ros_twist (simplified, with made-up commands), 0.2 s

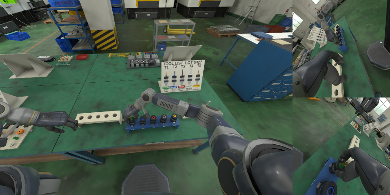R 427 63 142, 0 0 -100, -9 100 0, 32, tips 16 25 124, 24 71 125, 4 72 125, -10 41 57, -22 41 52. L 340 374 255, 0 0 -100, -25 97 0, 40, tips 15 -19 124, 24 -74 125, 7 -74 125, -10 -40 66, -21 -39 60. Base. Camera 110 -5 743, 64 -6 -77, -9 -100 0

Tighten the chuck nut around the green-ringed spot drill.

right_twist: {linear: {x: -0.003, y: 0.001, z: -0.001}, angular: {x: -0.04, y: -0.01, z: -1.80}}
right_gripper: {position: 0.017}
right_thumb: {thumb_x: 0.000, thumb_y: 0.000, thumb_z: 0.000}
right_index: {index_x: 0.000, index_y: 0.000, index_z: 0.000}
right_middle: {middle_x: 0.000, middle_y: 0.000, middle_z: 0.000}
right_ring: {ring_x: 0.000, ring_y: 0.000, ring_z: 0.000}
right_little: {little_x: -0.002, little_y: 0.006, little_z: -0.003}
left_twist: {linear: {x: -0.001, y: 0.002, z: 0.000}, angular: {x: 0.00, y: 0.00, z: 0.00}}
left_gripper: {position: 0.040}
left_thumb: {thumb_x: 0.000, thumb_y: 0.000, thumb_z: 0.000}
left_index: {index_x: 0.000, index_y: 0.000, index_z: 0.000}
left_middle: {middle_x: 0.000, middle_y: 0.000, middle_z: 0.000}
left_ring: {ring_x: 0.000, ring_y: 0.000, ring_z: 0.000}
left_little: {little_x: 0.000, little_y: 0.000, little_z: 0.000}
cmd_vel: {linear: {x: 0.000, y: 0.000}, angular: {z: 0.00}}
